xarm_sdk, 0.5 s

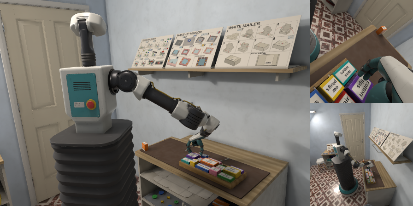R 319 -479 102, 1 -2 -100, 41 91 -1, 59, tips 15 10 124, 24 84 125, 7 84 126, -10 40 66, -22 39 59. Base. Camera -967 -498 699, 96 19 -21, 19 -98 -6
arm.set_servo_cartesian([319.0, -478.7, 102.2, -179.4, 0.8, 156.0])
arm.set_gripper_position(522)
arm.move_thumb(15.1, 9.9, 124.4)
arm.move_index(23.9, 83.7, 125.4)
arm.move_middle(6.6, 84.0, 125.6)
arm.move_ring(-10.0, 40.2, 66.0)
arm.move_little(-21.6, 39.0, 59.5)
base.move(0.0, 0.0, 0.0)

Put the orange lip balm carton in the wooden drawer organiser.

arm.set_servo_cartesian([318.2, -479.3, 102.2, -179.4, 0.9, 156.0])
arm.set_gripper_position(523)
arm.move_thumb(15.1, 9.5, 124.4)
arm.move_index(23.9, 84.2, 125.3)
arm.move_middle(6.6, 84.2, 125.6)
arm.move_ring(-10.1, 40.1, 65.4)
arm.move_little(-21.5, 39.4, 59.2)
base.move(-1.2, 39.6, 13.4)
